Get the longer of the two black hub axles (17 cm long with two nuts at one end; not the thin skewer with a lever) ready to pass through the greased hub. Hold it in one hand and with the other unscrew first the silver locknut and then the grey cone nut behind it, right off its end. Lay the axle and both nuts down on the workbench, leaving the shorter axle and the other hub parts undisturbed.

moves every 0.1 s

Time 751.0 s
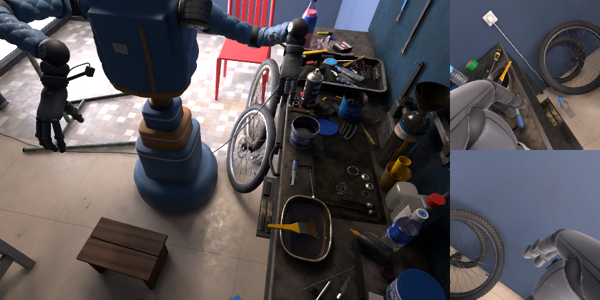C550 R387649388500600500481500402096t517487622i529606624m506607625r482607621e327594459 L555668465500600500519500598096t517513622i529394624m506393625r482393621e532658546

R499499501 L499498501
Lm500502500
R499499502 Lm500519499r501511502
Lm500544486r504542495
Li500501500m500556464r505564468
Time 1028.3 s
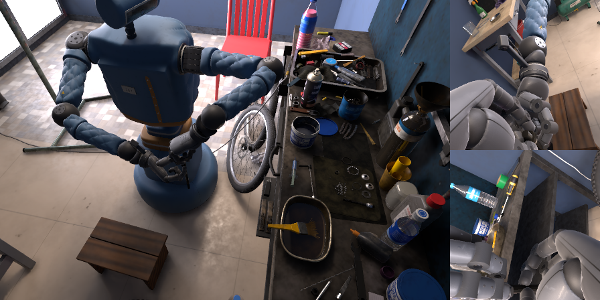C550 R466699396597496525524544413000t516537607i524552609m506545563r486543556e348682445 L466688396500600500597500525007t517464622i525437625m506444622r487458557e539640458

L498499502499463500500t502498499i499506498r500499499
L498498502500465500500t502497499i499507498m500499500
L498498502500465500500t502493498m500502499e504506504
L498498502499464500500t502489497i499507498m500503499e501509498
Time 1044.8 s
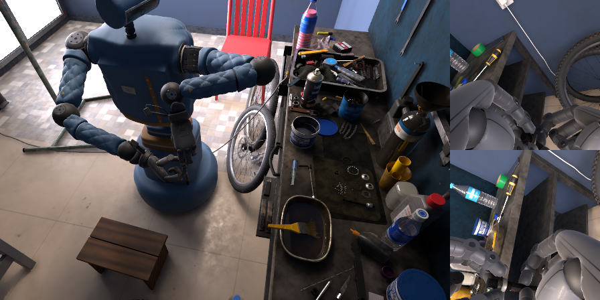C550 R466699396597496524524544413000t517536607i524552609m506545563r486543556e348683445 L465688396498600500451500587009t516465623i525439624m506442624r486457556e529633447

L499498500501445499500t501495498e454481465
L499498500501445499500e454477473
L500499501501445499500t501495499e453474480
L500499501501445499500t501493498e457476486
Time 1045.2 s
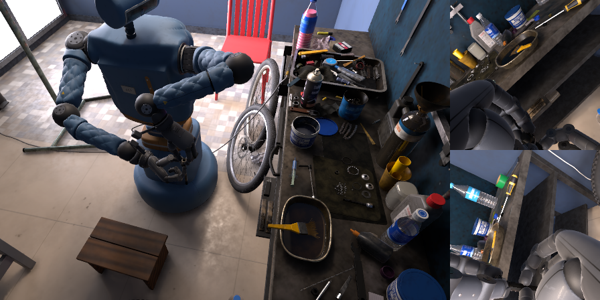C550 R467699396597496525524544413000t517536607i524552609m506545563r486543556e348683445 L465688395499600499403499523009t516466623i525439624m506442624r486457556e511623436

L499498501501449499500t501491498i500504499m500504498e465485489
L499497501501468499500
Lt501492498
Lt501495499i500504499m500503499
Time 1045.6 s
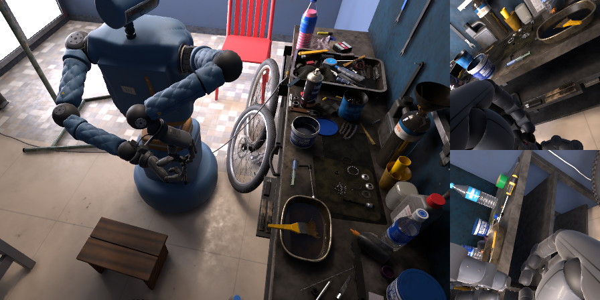C550 R467699396597496525524544413000t517536608i524552609m506545563r486543556e348683445 L465687395500600500401500484008t516465623i525438624m506442624r486457556e502620433

Lt501497499i500503499m500502499
Lt501498500i500502500m500501500r500500501
Lt500499500i500501500r500500501
Lt499500500i500499500m500499500r500500499
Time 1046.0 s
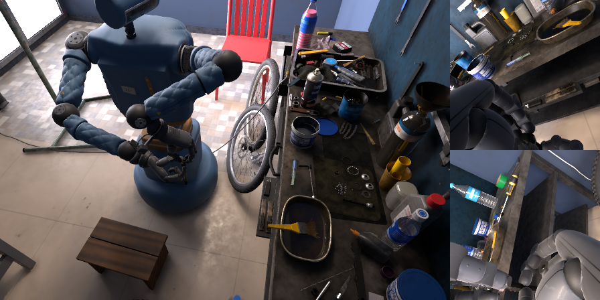C550 R467699396597496525524544413000t517536608i524552609m506545563r486543556e348683445 L465687395500600500401500485010t517466624i525438625m506441624r486457557e502619433

Lt500500499i500499500r500500499
L499499502500503500500t500501500i500498500m500498500
L499499502500523500500t500502500i500497500m500498500
L499498501500544500500t500506500i500495500m500494500r500501502e518497511
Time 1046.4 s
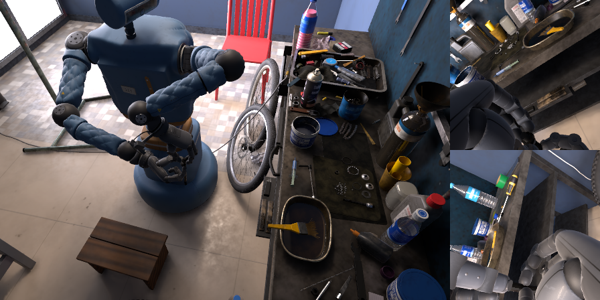C550 R467699396597496525524544413000t517536608i524552609m506545563r486543556e348683445 L465688395500600500400500499013t517467623i525436625m506439624r486457556e503619434

L499498502499552500500m500493500r500501505
L499498503499553500500t500505500i500498500m500493500r500503506
L499499502500554500500m500497500r500502507e541512523
L499499502500554500500i500501500r500501506e544526524
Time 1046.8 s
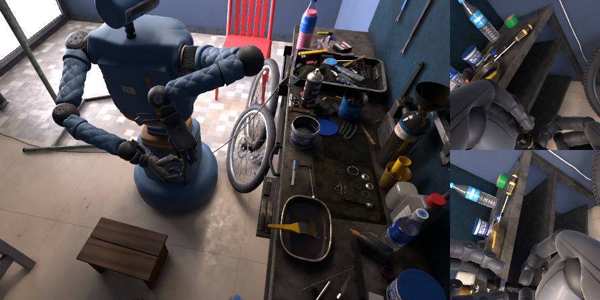C550 R467699396597496525524544413000t517536608i524552609m506545563r486543556e348683445 L465687396500600500439500579025t516473623i525432625m506432624r487460563e519621443

L499498503500553499500m500501500
L501499502500551499500
L500498502500548500500
L500499502500544500500r500500501
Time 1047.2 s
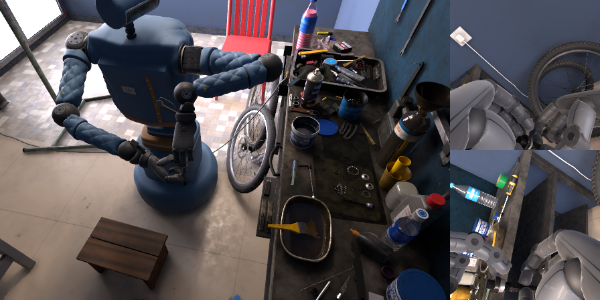C550 R467699396597496525524544413000t517536608i524552609m506545563r486543556e348682445 L465687396500600500510500599024t516473623i525433625m506433624r487460566e537636455

L500499501500541500500e518519520
L500499501500539500500
L500498501500538500500
L500498501500537500500
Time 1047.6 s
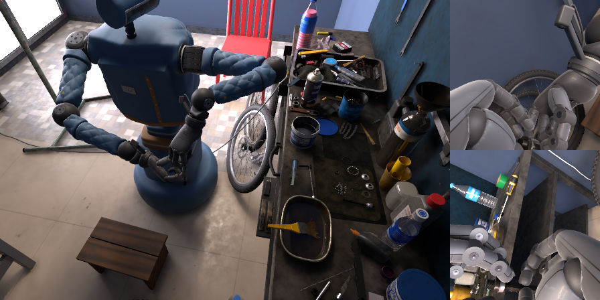C550 R467699396597496525524544413000t517536608i524552609m506545563r486543556e348683445 L465687396500600500564500577024t516473623i525433625m506433624r487460567e542643462

L501499501500537500500
L501499502500537500500e495506488
L500498501499539500500e493509482
Re500501500 L500499501499543499500e487511475
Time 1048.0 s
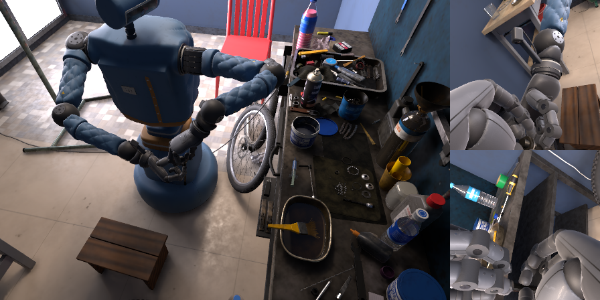C550 R467699396597496525524544413000t517536608i524552609m506545563r486543556e348682445 L466687396500600500596500528024t516473623i525433625m506433624r487460567e541646459

L499499501500546499500
L499499502500550500500
L500498501500553500500
L500498501500554500500
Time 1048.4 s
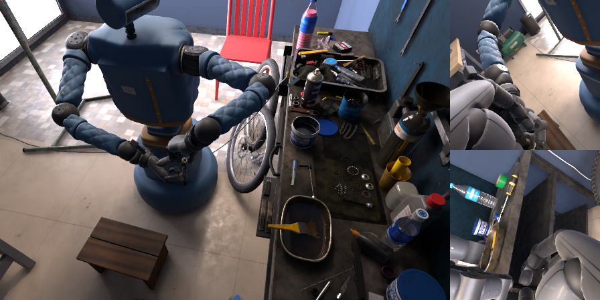C550 R467699396597496524524544413000t517536608i524552609m506545563r486543556e348682445 L466687396500600500588500453024t516473623i525433625m506433624r487460567e531647445

L499499501500554499500e460495463
L499499500499554499500
L499498500499554499500e461494473
L499499501499551499500e465485480
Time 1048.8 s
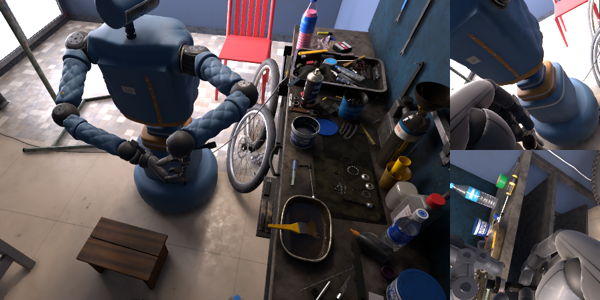C550 R467699396597496525524544413000t517536608i524552609m506545563r486543556e348682445 L465688396499600500526500404024t516473623i525433625m506433624r487460567e515645431

L499498501499549499500e467472486
L500498501499550498500e468463492
L500498501499551499500e471464497
L499497501500535500500e481476500
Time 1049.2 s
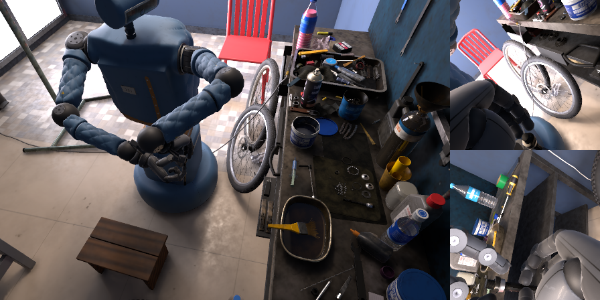C550 R466699396597496525524544413000t517536608i524552609m506545563r486543556e348682445 L465687396500600500455500411024t516473623i525433625m506433624r487460567e503631428

L499498501500513500500
hold
hold
Lt500499500i500502500m500501500
L500498502500500499500t500496500i500505500m500505500
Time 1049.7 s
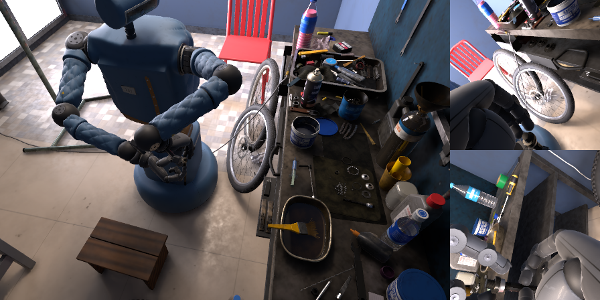C550 R467699396597496525524544413000t517536608i524552609m506545563r486543556e348682445 L465687396500600500450500413023t516473623i525434625m506433624r487460567e502629428

hold
L499498501499496500500t500496500i500505500m500505500
L499498501499477500500t500497500m500504500
L500499502500457500500t500501500i500501500m500500501e510507502
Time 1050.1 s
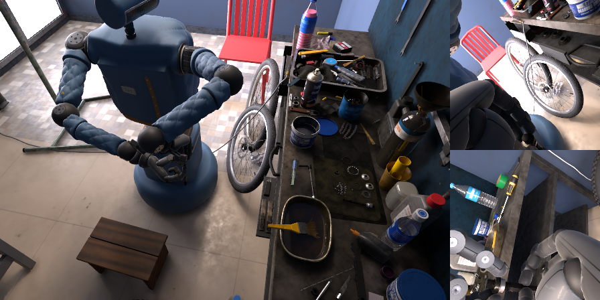C550 R467699396597496525524544413000t517536608i524552609m506545563r486543556e348682445 L465687395501600499464500407014t516469623i525438625m506439624r487460567e503629429

L501499502500448501500t501492498i500504499m500503499r500500499
L500498502499446501500t502484495i499508497m500507497r500500497e525504512
L500498503500446500500t502481494i499510497m500508496e531509515
L499498503500446500500t502484495i499511497m500507497r500500497e537517519
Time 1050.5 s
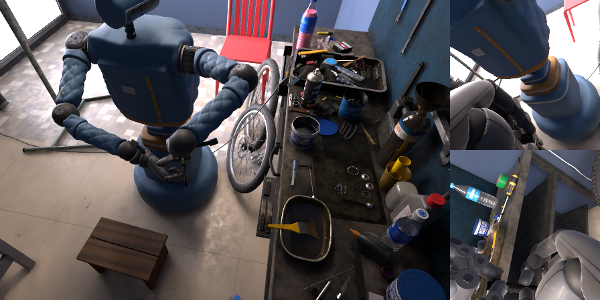C550 R467699396597496525524544413000t517536608i524552609m506545563r486543556e348682445 L466687396501600499552499415007t516465622i525440625m506443623r487460564e514632434

L499499503500446500500t502487496i499510497m500504499r500500497
L499498502500446500500t502489497i499509497m500502500r500500497
L499498502499446500500t502491497i499507497m500500501r500500497
L499498503499447500500t501493498i500505498m500499501r500500497e531505535
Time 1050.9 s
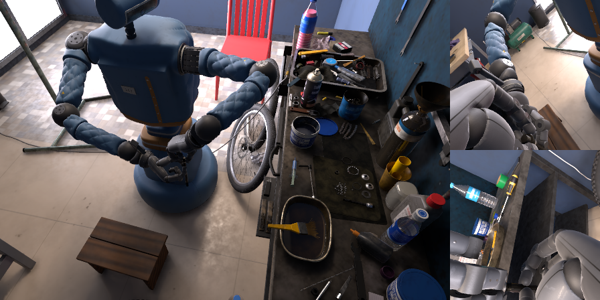C550 R467699396597496525524544413000t517536607i524552609m506545563r486543556e348682445 L466687396501600500596499471007t516466623i525440625m506444623r487460561e531637447

L499499503500451501500t501495499i500504499m500498501
L499499502500456501500t501496499i500504499m500497501r500499498
L499499502499460500500t501497499i500503499
L498499502499462500500t501498499r500498499
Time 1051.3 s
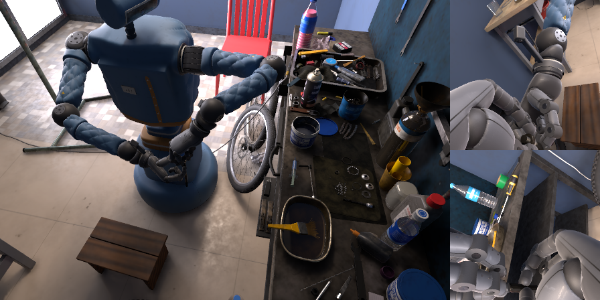C550 R467699396597496525524544413000t517536607i524552609m506545563r486543556e348683445 L466687396500600499589500545010t516467623i525440625m506441624r487459558e540640460

L498499502500464500500i500504499r500499500
L498498502500464500500t501496499m500501500e503507502
L499498501500463500500t502493498i500505499m500502499
L499499501500462500500t502491498m500503499r500500499e497501492
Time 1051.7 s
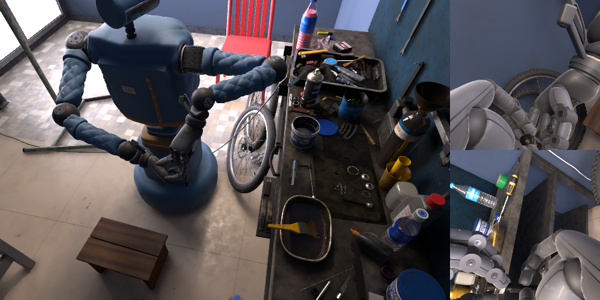C550 R467699396597496525524544413000t517536607i524552609m506545563r486543556e348683445 L465687396501600500551500586009t516467623i525441625m506441624r487458558e542642462

L498498501500460500500i500505498m500503499r500499499
L498499501500457500500r500499498e486490478
L498498500500455500500t501494498
L499499500500452500500t501495499i500504499
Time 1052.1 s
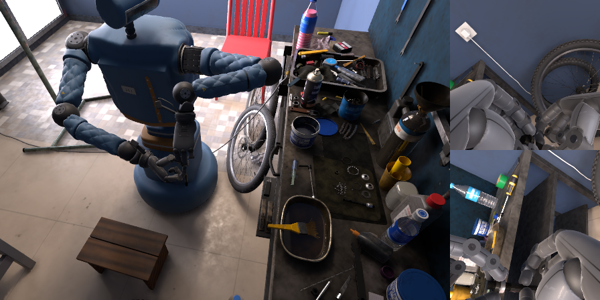C550 R467699396597496524524544413000t517536607i524552609m506545563r486543556e348683445 L465687396500600500488500599008t517466623i525441624m506441624r486457557e536639454

L499499501500449500500m500502500e463474465
L499499501500447500500
L499498500500446499500e455479467
L499499500501445499500t500496499i500503499m500501499r500500501e451475473
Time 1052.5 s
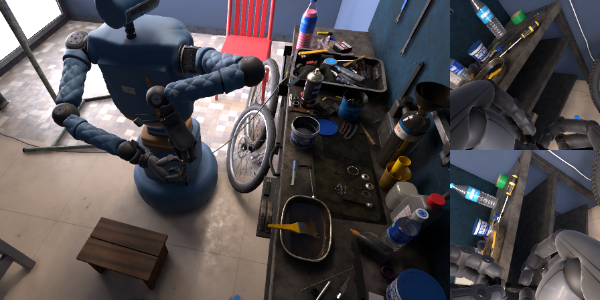C550 R467699396597496525524544413000t517536607i524552609m506545563r486543556e348683445 L465687396500600499420500560009t517466623i525441624m506441624r486457556e520629440

L500499501501445500500t500498499i500502499m500500499r500501502e452473481
L500498501500445500500t500499500r500501503e457476487
L500498501500449500500r500501503
L499498501500469499500t501496499i500503499m500502500e482498492
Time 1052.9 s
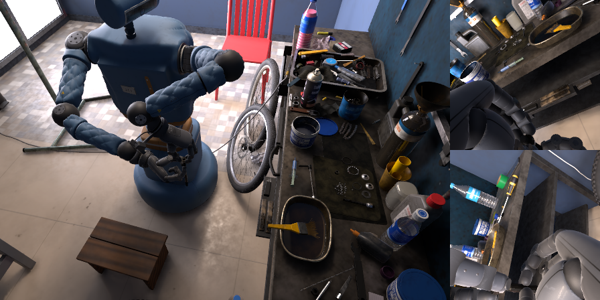C550 R466699396597496525524544413000t517536607i524552609m506545563r486543556e348682445 L465687395500600500401500488010t516467623i525441624m506441624r487458560e503620433

Rt507515494 L500499501500490499500t501494498i500504499r500500499
hold
L499498502500500500500m500502499
hold
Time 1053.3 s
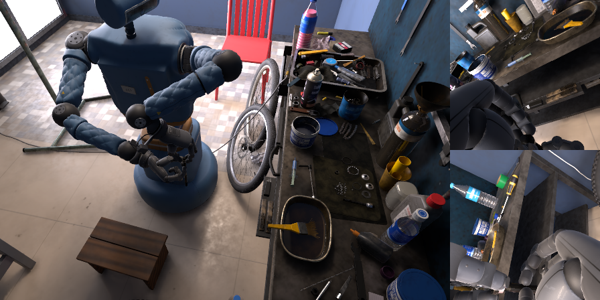C550 R467699396597496525524544413000t517536607i524552609m506545563r486543556e348682445 L465687396501600500401501484009t516466623i525440624m506441624r487458558e501619433

Lt501497499i500503499m500502499
L499499501500500501500t500499500i500501500m500501500
Lt500501500i500499500m500499500
Lt500501500i500499500m500498500
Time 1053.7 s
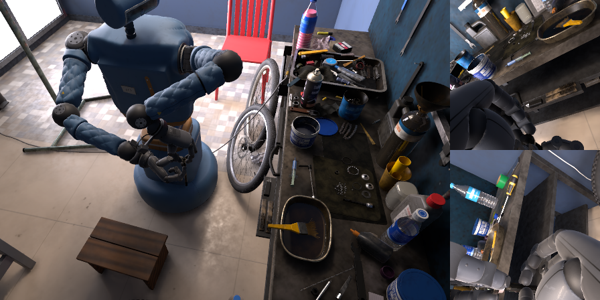C550 R467699396597496525524544413000t517536607i524552609m506545563r486543556e348683445 L465687395500600500401500484011t516467623i525439625m506440624r487458558e502620433

L499498502500504500500t500502500i500498500m500497500
L499498502500523500500t500503500i500498500m500497500
L499498501499543500500t500505500i501495500m500494500r500500502e519498511
L499499502499552500500i501495499r500501505
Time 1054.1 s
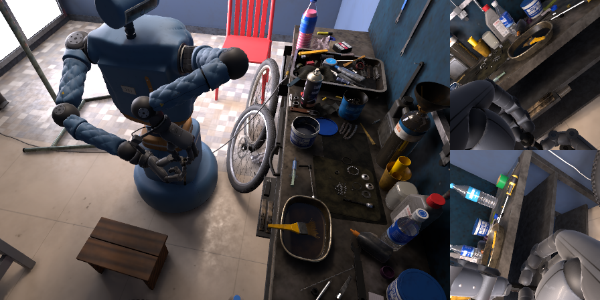C550 R467699396597496525524544413000t518536608i524552609m506545563r486543556e348682445 L465687395500600500404500528019t516471623i525435625m506436624r487458559e506619436

L499499503500554500500i500495499r500501505
L499499502500554500500t500502501i500498500r500501505e540511523
L499498502500554500500r500501504e544524525
L499498502500553500500i500501501
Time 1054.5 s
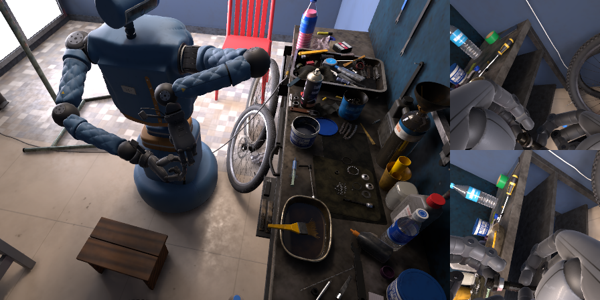C550 R467699396597496525524544413000t518536608i524552609m506545563r486543556e348682445 L465687396499600500447500585024t516473623i525432624m506433624r487460565e524625446

L500499502500551500500i500501500r500500502
L500498502499548500500
L500498503499545500500
L500499502500543500500e517519520
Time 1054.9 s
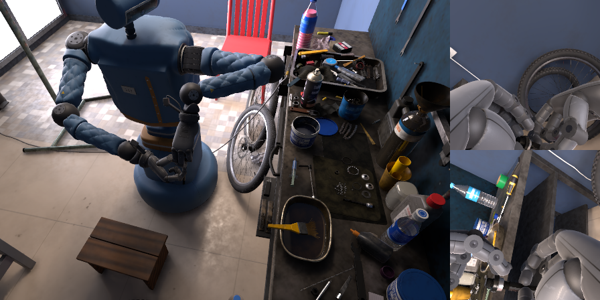C550 R467699396597496525524544413000t518536608i524552609m506545563r486543556e348682445 L465687397500600500526500596024t516473624i525433624m506433624r487460567e539639458

L500499501500540500500
L500498501499538500500
L500499501499537500500
Rt505515495 L500499501500537500500
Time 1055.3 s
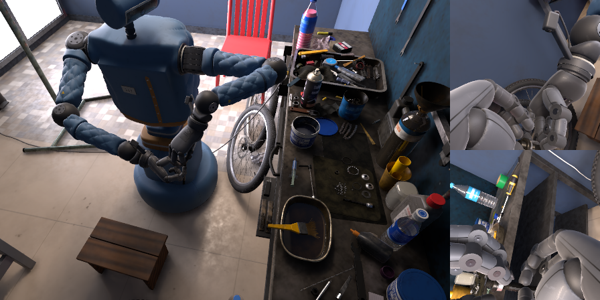C550 R467699396597496525524544413000t518536608i524552609m506545563r486543556e348682445 L465687396499600500575500566024t516473624i525433624m506433624r487460567e543644462

L500498501500538499500e495506487
Re501505502 L500498501499540499500e491510481
L500499501500543500500e486511476
L500499502500546500500
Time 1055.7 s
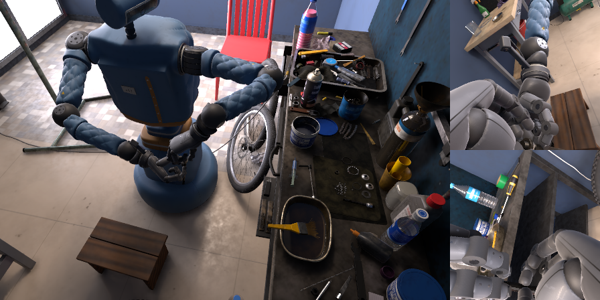C550 R467699396597496525524544413000t518536608i524552609m506545563r486543556e348683445 L466687396500600500600500509024t516473624i525433624m506433624r487460567e539647455

L499500501499550500500
L499498500499553500500
L499498501500554499500
L499499501499555499500e461494465
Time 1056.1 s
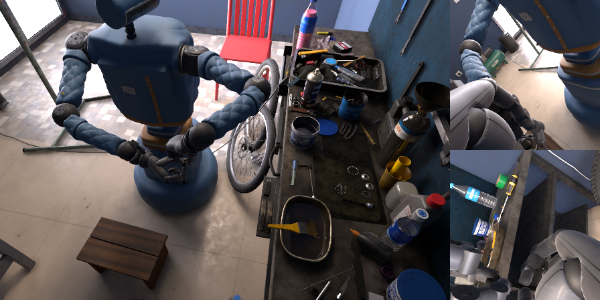C550 R467699396597496524524544413000t518536608i524552609m506545563r486543556e348683445 L466687396499600500582501443024t516474624i525433624m506433624r487460567e527647440

L499499501499555499500
L499498501499553499500e461495472
L499499500499550499500t501500499e465485480
L500499500499549499500e467469487
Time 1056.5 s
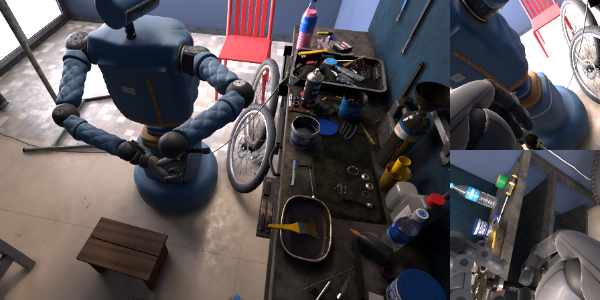C550 R467699396597496525524544413000t518536608i524552609m506545563r486543556e348683445 L465688395498600500506500400024t517473623i525433624m506433624r487460567e512643429

L499497501499550499500e469459494
L499497501499550499500e472464498
L500498501499533499500
Rt504515494 L500499501500512499500
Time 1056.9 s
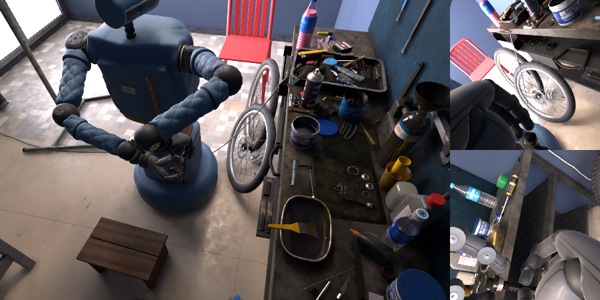C550 R466699396597496525524544413000t518536608i524552609m506545563r486543556e348683445 L465687395500600500452500412024t517474623i525433624m506433624r487460567e502629428

L500499501500502500500
hold
Li500502500m500502500
Lt499497500i500504500m500504500
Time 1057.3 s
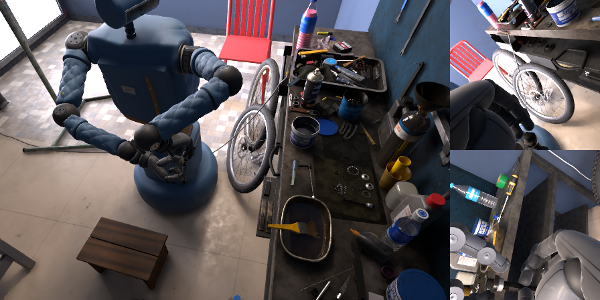C550 R467699396597496525524544413000t518536608i524552609m506545563r486543556e348683445 L465687395500600500450500413023t517474623i525434624m506434624r487460567e502630428

Lm500504500
Li500504500m500504500
L500498502500497500500t500497500i500504500m500504500
L500498502500479500500t500497501e501500501
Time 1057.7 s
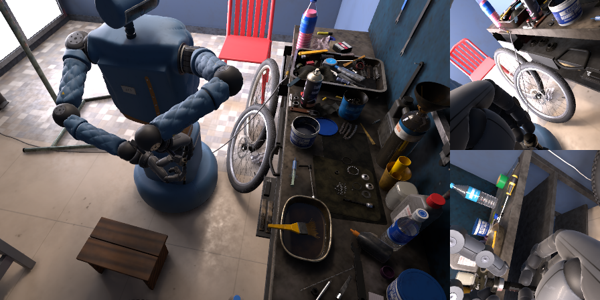C550 R467699396597496525524544413000t518536608i524552609m506545563r486543556e348683445 L466687396500600500455500410015t517470623i525438625m506439624r487460567e502630428

L499499502500458500500
L500498502500448500500t500497500i500501500e516505506
L500498502500446500500t501494498i500504499m500503499r500500499
L500498503500446500500t502487496i499507498m500506498r500500497
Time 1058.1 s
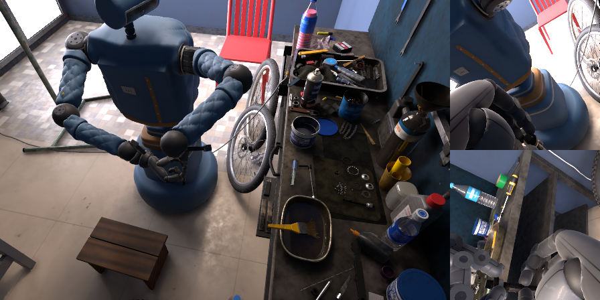C550 R467699396597496525524544413000t517536608i524552609m506545563r486543556e348683445 L466687396500600500532500405011t516468623i525440625m506441624r487460566e510631432

L500499503500446500500t502487495i499508497m500506497e537515519
L499498503500446500500t502489497i499508498r500500497
L499498503500446501500t502492498i499507498m500502500r500500497
L499498503499446501500i499508498m500500501r500500497
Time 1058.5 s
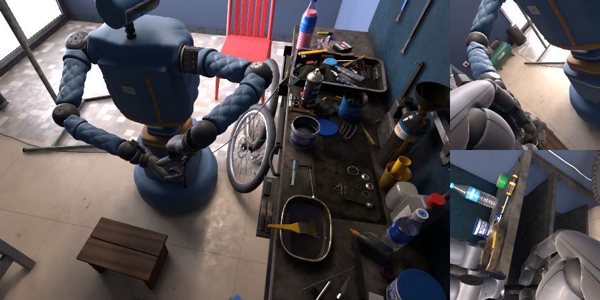C550 R467699396597496525524544413000t516536608i524552609m506545563r486543556e348683445 L466687396500600500592500460007t516466623i525440625m506446622r487460562e527636443

L499499502499447500500t502494498i499507498r500500497
L499499502500451500500t502495499i500505499m500499501r500500497e524506530
L498498502500456500500t502497500i500504499m500498501
L498498502499459500500t502499500i500503499m500497501r500499499
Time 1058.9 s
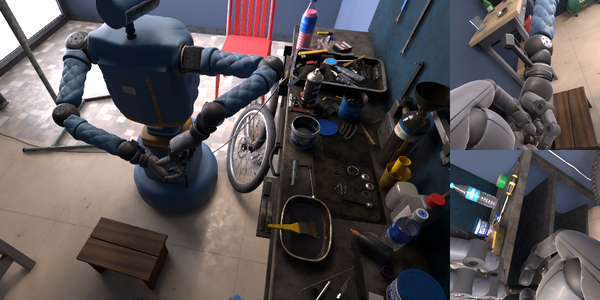C550 R467699396597496525524544413000t516536608i524552609m506545563r486543556e348683445 L465687396500600500595500531009t516468623i525440625m506445623r487460559e539639457

L498499502499462500500t502499500r500499501
L498499503500464500500r500499502
L498499502500464500500t501499500i500502500r500500503e504508503
L499498502500463500500i500501500m500499501r500501503
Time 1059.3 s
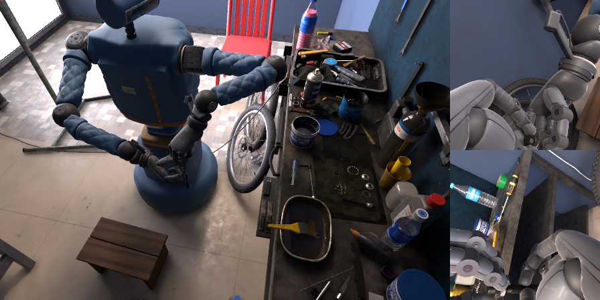C550 R467699396597496525524544413000t516536607i524552609m506545563r486543556e348683445 L465687396500600500564500577012t516469624i525440625m506443624r487459561e542642463

L499499502500462500500r500501503e496501492
L498498501500461500500
L499499500500458500500r500500502e485491478
L499498500500455500500t501499500
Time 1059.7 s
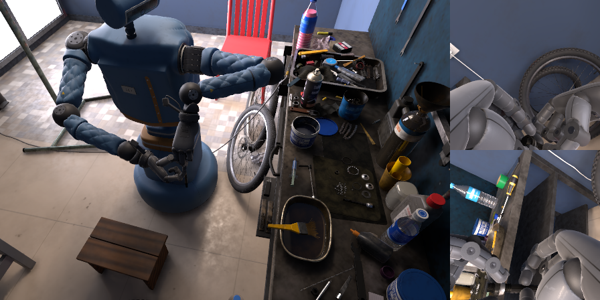C550 R467699396597496524524544413000t516536608i524552609m506545563r486543556e348683445 L465687396499600500508500600012t517469624i525441625m506442625r487460564e539641458

L498499501500452500500
L498499501500449499500r500500501e462474463
L499499500501447499500
L499498500501446500500t500499499e456480467
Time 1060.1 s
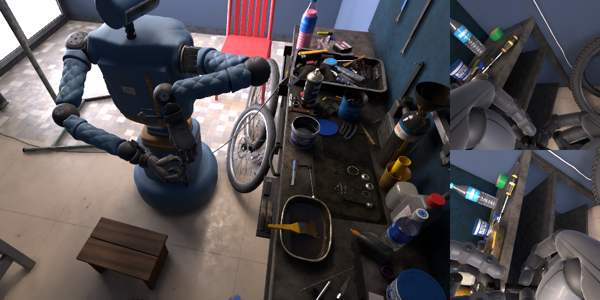C550 R466699396597496524524544413000t516536607i524552609m506545563r486543556e348683445 L465687396499600500435500576012t517470624i525441625m506441625r487460565e525631443

L499498501501445500500e454477473
L500499502501445499500e452473480
L499499501501446499500m500501499e456477485
Rt507515494 L499498501500448499500t500496499i500502499m500502498r500500499e463485488
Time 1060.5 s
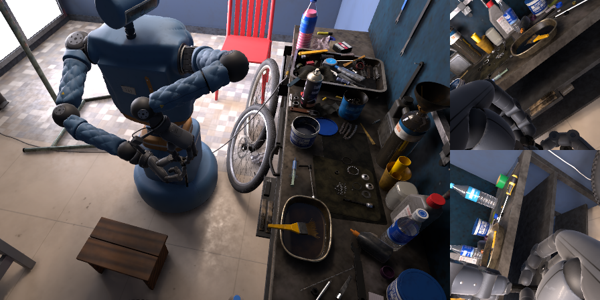C550 R466699396597496525524544413000t516536607i524552609m506545563r486543556e348683445 L465687395500600500400500504012t517469623i525441625m506441625r487460565e507621435

L499497501500466499500t500495499i500503499m500503498r500500498
L499498502500488500500t500494499r500500497
Lt500493499i500504499m500504499r500500497
L499498501500500500500r500500497
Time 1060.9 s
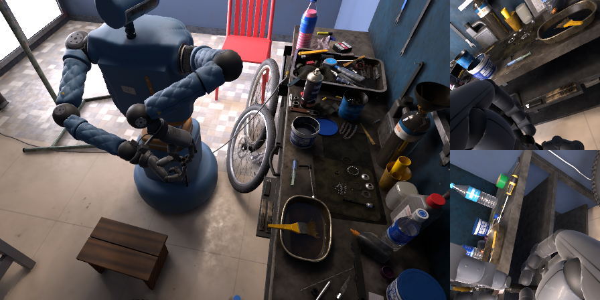C550 R467699396597496525524544413000t517536607i524552609m506545563r486543556e348683445 L465687396500600499401500484009t517467623i525441625m506441624r487459562e502619433

Lt500495499r500500497
Lt500497499i500502499m500503499
Lt500499500i500501500m500501500r500500501
L499498502501500500500t500501500i500499500m500499500
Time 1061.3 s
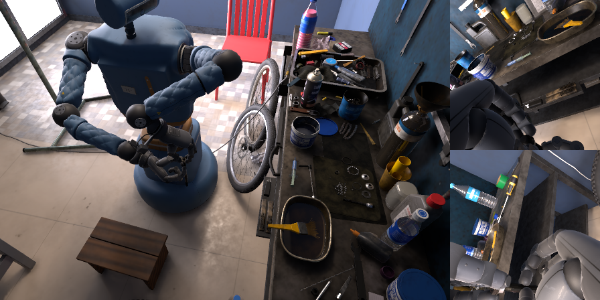C550 R466699396597496525524544413000t517536607i524552609m506545563r486543556e348683445 L465687395500600500401500484010t517468624i525441625m506441625r487460560e501619433

Lt500501500i500499500m500499500
L499498501500503500500t500502500i500498500m500498500
L499499501500521500500t500503500i500498500m500498500
L499499502500542501500t500505500i501494500m500494500r500500501e519498511
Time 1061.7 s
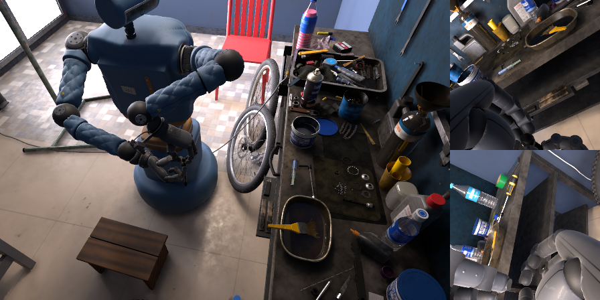C550 R467699396597496525524544413000t517536608i524552609m506545563r486543556e348683445 L465687395500600501400500506016t517470624i525438625m506438625r487459562e503619434

L499498503500552501500i501493499m500493499r500500503
L499498502499554500500i501493499r500500504
L499498501499554500500i500497500m500498500e539509523
L499499502500553500500i500500501r500500502e544523524
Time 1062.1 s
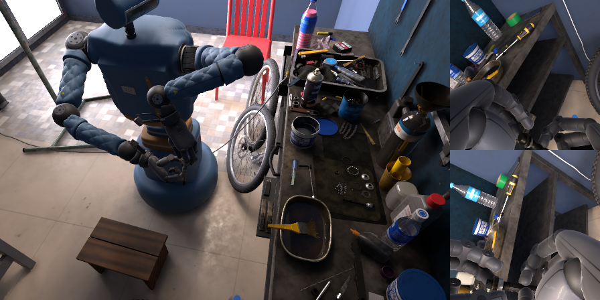C550 R467699396597496525524544413000t518536608i524552609m506545563r486543556e348683445 L465687396500600500437500578025t517473623i526431624m506432625r487459565e518621443

L499498503500553500500
L500499502500552500500i500502500r500500501
L500498502500548500500
L500498502500545500500
